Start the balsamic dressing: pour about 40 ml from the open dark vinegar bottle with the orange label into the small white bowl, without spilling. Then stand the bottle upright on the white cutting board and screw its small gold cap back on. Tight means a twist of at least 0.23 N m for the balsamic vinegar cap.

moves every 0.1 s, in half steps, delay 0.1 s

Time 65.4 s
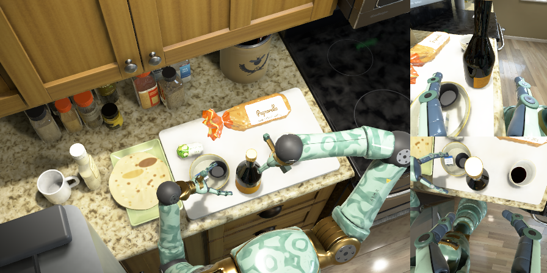C562 R535800384484597520584502555056t500466596i500534596e604762374 L504833388584538539542500409083t500550596i500451597e468865331

done
